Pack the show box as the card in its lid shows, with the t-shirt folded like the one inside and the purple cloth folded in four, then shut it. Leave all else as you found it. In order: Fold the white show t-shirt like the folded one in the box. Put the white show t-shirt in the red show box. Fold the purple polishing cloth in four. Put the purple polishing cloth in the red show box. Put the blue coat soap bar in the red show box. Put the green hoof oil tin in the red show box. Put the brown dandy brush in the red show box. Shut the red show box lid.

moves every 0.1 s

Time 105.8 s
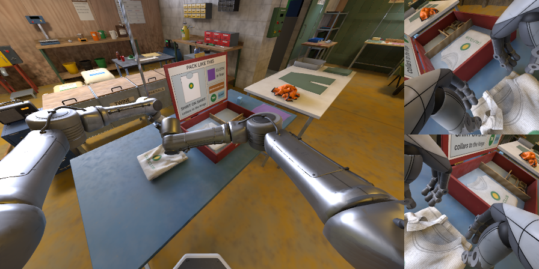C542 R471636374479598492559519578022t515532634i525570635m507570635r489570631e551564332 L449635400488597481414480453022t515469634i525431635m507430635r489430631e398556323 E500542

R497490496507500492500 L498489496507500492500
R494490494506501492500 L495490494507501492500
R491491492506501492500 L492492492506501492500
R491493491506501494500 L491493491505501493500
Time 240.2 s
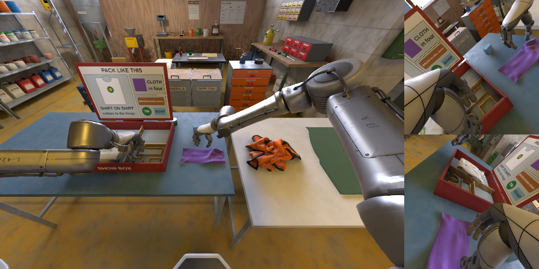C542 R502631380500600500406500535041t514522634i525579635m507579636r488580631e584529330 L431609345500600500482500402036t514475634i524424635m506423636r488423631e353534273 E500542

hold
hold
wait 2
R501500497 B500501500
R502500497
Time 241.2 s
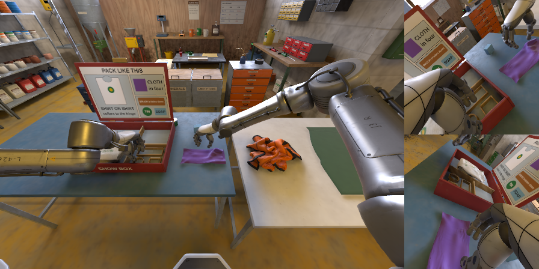C542 R504631379500600500406500535041t514522634i525579635m507579636r488580631e585529330 L431609346500600500482500402036t514475634i524424635m506423636r488423631e353534274 E500542

R506499496 B502506500
R507499495 B502506500
R508499495 B503507500
R509500495500499500500 B503508500
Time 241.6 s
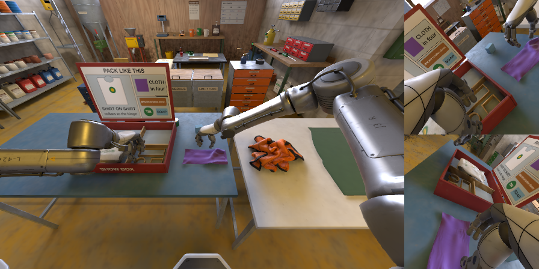C542 R506631379500600500406500535041t514522634i525579635m507579636r488580631e588528329 L431608346500600500482500402036t514475634i524424635m506423636r488423631e353534274 E500542

R510500495 B503509500
R509500495 B503509500
R510499494 B503510500
R511499494 B504511500
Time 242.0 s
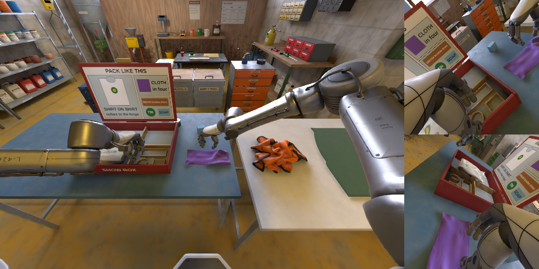C542 R510631377500600500406500534041t514522634i525579635m507579636r488580631e591528328 L431608346500600500482500402036t514475634i524424635m506423636r488423631e353534274 E500542

R512499494e506497497 B504511500
R512499494e506496497 B504511500
R513499493e507498497 B504512500
R513500493e510500496 B504513500
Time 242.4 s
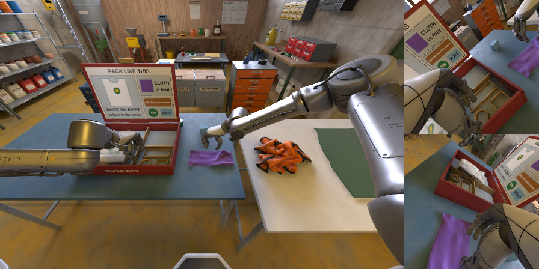C542 R515631375500600500406500534041t514522634i525579635m507579636r488580631e595526326 L431608346500600500482500402036t514475634i524424635m506423636r488423631e353534274 E500542

R513500493e510501496 B505514500
R514499493e510501496 B505514500
R515500493e511500495 B505515500
R515500493e511501495 B505515500
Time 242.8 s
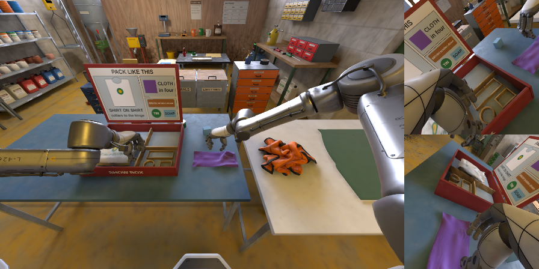C542 R521631373500600500406500534041t514522634i525579635m507579636r488580631e599525324 L431609346500600500482500402036t514475634i524424635m506423636r488423631e353534274 E500542

R515499491 B505515500
R516499491 B506515500
R517500492 B506516500
R516500492 B506517500
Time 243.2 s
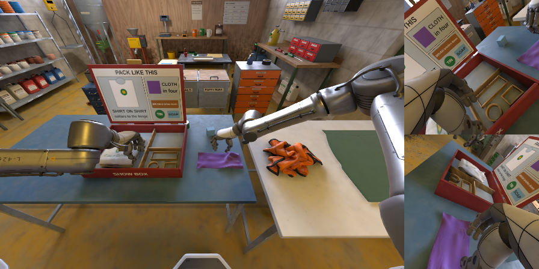C542 R527631371500600500406500534041t514522634i525579635m507579636r488580631e605525321 L431608346500600500482500402036t514475634i524424635m506423636r488423631e353534274 E500542

R515500493 B505517500
R516499493 B506517500
R517499492e510497493 B506517500
R517499492e510498493 B506517500
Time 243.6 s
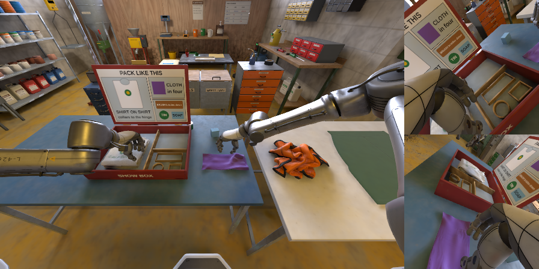C542 R533631369500600500406500534041t514522634i525579635m507579636r488580631e609524318 L431608346500600500482500402036t514475634i524424635m506423636r488423631e352534274 E500542

R517499492e512501492 B506517500
R517500492e514503491 B506517500
R517500492e514504491 B506517500
R517500492e514505491 B506517500
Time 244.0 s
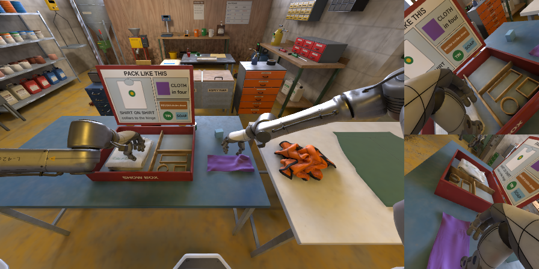C542 R542631366499600500406499534041t514522634i525579635m507579636r488580631e616524314 L431608346500600500482500402036t514475634i524424635m506423636r488423631e353534274 E500542

R517499492e513504491 B506517500
R517499492e513503490 B506517500
R516499493e513505490 B505517500
R516500493e513506490 B505517500
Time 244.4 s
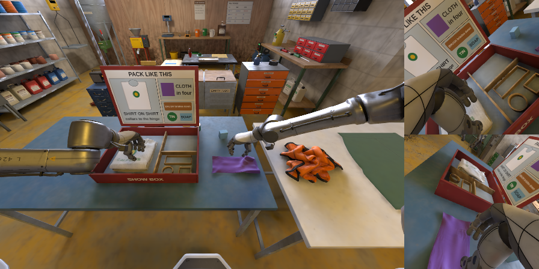C542 R548631363499600500406500534041t514522634i525579635m507579636r488580631e621524309 L431608346500600500482500402036t514475634i524424635m506423636r488423631e353534274 E500542

R516499493e513506490 B506516500
R516500492 B506516500
R516500494 B506516500
R515500493 B505516500
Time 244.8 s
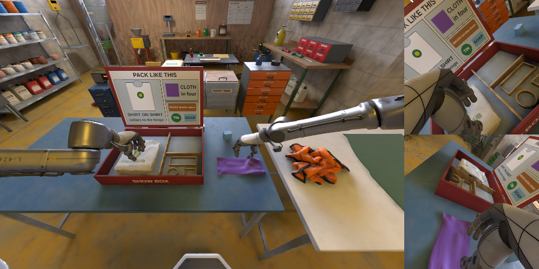C542 R555631361500600500406500534041t514522634i525579635m507579636r488580631e627526304 L431609346500600500482500402036t514475634i524424635m506423636r488423631e353534274 E500542

R515499493 B505515500
R515499493 B505514500
R514499494 B505514500
R514499495 B505514500
